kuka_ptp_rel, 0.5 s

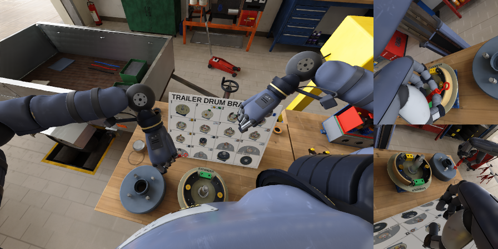R joints 112 98 -113 128 122 -78 -72, 291 -310 1091, 0 0 -100, -18 98 0, 13, tips 18 27 106, 17 66 107, 6 43 74, -10 41 66, -21 39 59. L joints 85 19 -95 111 122 -79 -102, 288 -9 1050, -2 -20 -98, 100 -9 0, 1, tips 18 -35 106, 19 -56 108, 7 -45 63, -10 -43 56, -22 -42 51. Torso joints 800. Base. Head -19 56. Camera 117 -23 1500, 53 -18 -83, -33 -95 0

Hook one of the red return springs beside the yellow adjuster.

R: PTP_REL {A1 -0.25, A2 -0.17, A3 -0.18, A4 0.04, A5 -0.21, A6 0.40, A7 -0.03}
L: PTP_REL {A1 -1.42, A2 -15.08, A3 -2.10, A4 4.39, A5 -2.75, A6 2.91, A7 3.80}
L: GRIP(0.0)
L: SET_middle({middle_x 0.0, middle_y 0.0, middle_z 1.1})
SET_torso({t1 2.0})
